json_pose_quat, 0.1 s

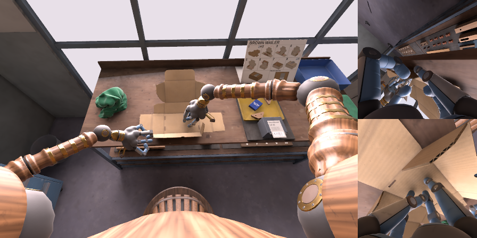R 622 -94 30, 0 27 -96, -1 96 27, 0, tips 0 27 161, 32 6 190, -1 35 190, -30 5 189. L 487 162 26, 14 -71 -69, -13 68 -72, 14, tips 0 0 179, 34 0 132, 0 -34 132, -34 0 132. Base. Head -2 59. Camera 100 -1 909, 52 -2 -85, -3 -100 0
{"right": {"position": [0.622, -0.094, 0.030], "rotation": [0.000, 0.007, -0.991, -0.135], "gripper": 0.000, "thumb": [0.000, 0.027, 0.161], "index": [0.032, 0.006, 0.190], "middle": [-0.001, 0.035, 0.190], "ring": [-0.030, 0.005, 0.189]}, "left": {"position": [0.487, 0.162, 0.026], "rotation": [0.039, -0.088, 0.916, -0.389], "gripper": 0.014, "thumb": [0.000, 0.000, 0.179], "index": [0.034, 0.000, 0.132], "middle": [0.000, -0.034, 0.132], "ring": [-0.034, 0.000, 0.132]}, "base": [0.000, 0.000, 0.000], "head": [-0.031, 1.023]}

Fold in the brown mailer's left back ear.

{"right": {"position": [0.621, -0.093, 0.018], "rotation": [0.002, 0.007, -0.991, -0.133], "thumb": [0.000, 0.031, 0.157], "index": [0.031, 0.002, 0.190], "middle": [-0.001, 0.032, 0.189], "ring": [-0.036, 0.001, 0.190]}, "left": {"position": [0.492, 0.153, 0.026], "rotation": [0.038, -0.088, 0.916, -0.389], "ring": [-0.035, 0.000, 0.132]}}
